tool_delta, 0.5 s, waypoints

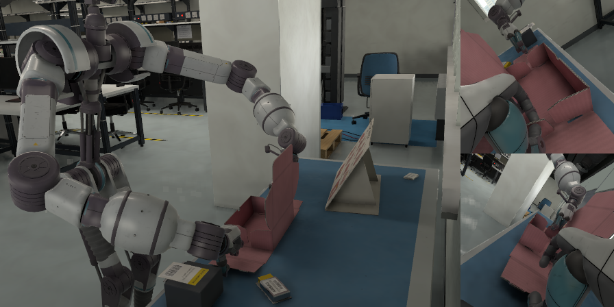R -36 691 1118, 14 94 31, 37 -34 87, 31, tips 24 23 134, 25 93 136, 8 55 93. L 142 672 1431, 0 100 0, 38 0 92, 0, tips 24 -46 132, 28 -65 134, 9 -56 79. Base. Camera 714, -2 30 95, 100 6 0

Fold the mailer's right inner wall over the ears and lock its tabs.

R499517485508500500497t499503499i500500500m500500500 L502500512500501501500t502483492i504515491m500501501 B500500500
